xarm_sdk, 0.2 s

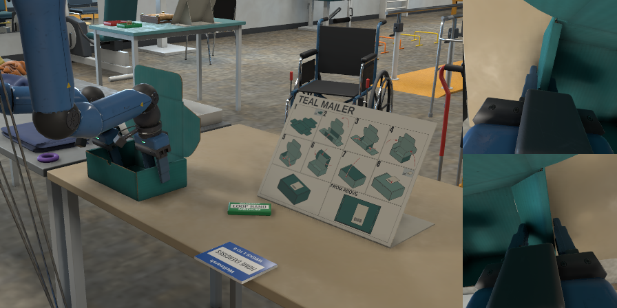R 427 -101 52, 17 0 -99, 1 -100 0, 48. L 438 128 20, 31 1 -95, 1 -100 -1, 13. Base. Camera -512 -1417 639, 64 70 -31, 74 -68 0
right.set_servo_cartesian([427.2, -101.0, 51.7, -179.8, -9.8, 0.5])
right.set_gripper_position(438)
left.set_servo_cartesian([437.7, 127.8, 20.0, -179.6, -18.1, 0.4])
left.set_gripper_position(118)
base.move(0.0, 0.0, 0.0)

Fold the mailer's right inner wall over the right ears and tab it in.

right.set_servo_cartesian([436.0, -102.5, 37.4, -180.1, -17.4, 0.6])
right.set_gripper_position(437)
left.set_servo_cartesian([438.3, 127.0, 11.7, -179.6, -18.8, 0.6])
left.set_gripper_position(38)
base.move(0.0, -0.1, 0.0)
